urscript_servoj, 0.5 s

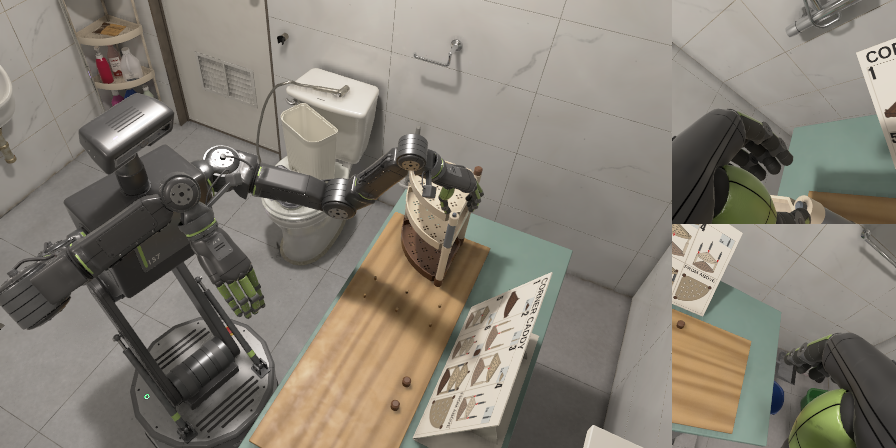R joints 133 20 -85 93 -84 97 -106, 426 -21 452, 0 0 -100, 100 0 0, 96, tips 15 -12 123, 21 106 124, 4 106 125, -13 107 122, -28 104 102. L joints 72 35 -3 75 -3 -106 18, 560 542 344, 8 13 -99, -66 -74 -15, 40, tips 15 -19 125, 21 -75 125, 4 -74 125, -13 -75 122, -28 -77 109. Torso joints 391. Base. Camera 992 -341 1338, -46 48 -75, 72 70 0
servoj([2.3205, 0.3560, -1.4797, 1.6313, -1.4642, 1.6919, -1.8550]) # right
rq_move(0) # right
set_thumb([0.015, -0.012, 0.123]) # right
set_index([0.021, 0.106, 0.124]) # right
set_middle([0.004, 0.106, 0.125]) # right
set_ring([-0.013, 0.107, 0.122]) # right
set_little([-0.028, 0.104, 0.102]) # right
servoj([1.2503, 0.6164, -0.0447, 1.3055, -0.0450, -1.8476, 0.3198]) # left
rq_move(148) # left
set_thumb([0.015, -0.019, 0.125]) # left
set_index([0.021, -0.075, 0.125]) # left
set_middle([0.004, -0.074, 0.125]) # left
set_ring([-0.013, -0.075, 0.122]) # left
set_little([-0.028, -0.077, 0.109]) # left
set_torso([0.391])
set_base([0.000, 0.000, 0.0000])

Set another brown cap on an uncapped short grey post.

servoj([2.3213, 0.3543, -1.4796, 1.6309, -1.4641, 1.6921, -1.8541]) # right
servoj([1.1440, 0.4544, -0.0884, 1.3754, -0.0325, -1.8496, 0.3752]) # left
rq_move(149) # left
set_middle([0.004, -0.074, 0.126]) # left
set_ring([-0.012, -0.075, 0.122]) # left
set_little([-0.028, -0.076, 0.109]) # left
set_base([0.000, 0.000, -0.0001])
